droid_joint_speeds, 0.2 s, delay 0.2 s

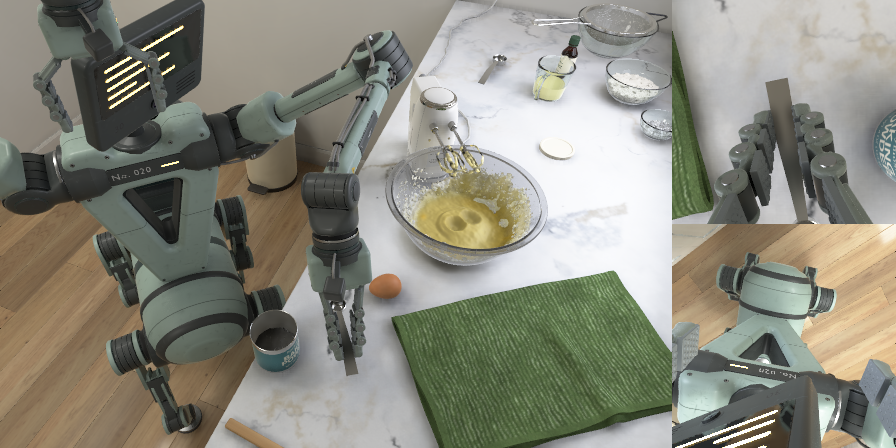R joints 162 17 -97 81 -22 112 -106, 281 -6 304, 0 0 -100, 0 -100 0, 116. L joints -38 138 52 97 112 -68 -149, 620 213 58, 40 -6 -92, -22 -97 -3, 15. Torso joints 233. Camera 960 48 720, -63 27 -73, 39 92 0

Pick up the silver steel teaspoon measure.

[0.00, 0.00, 0.00, 0.00, 0.00, 0.00, 0.00, 0.00, 0.51, 0.01, -0.10, 0.65, -1.06, 0.48, 1.51, 1.00, 0.000]
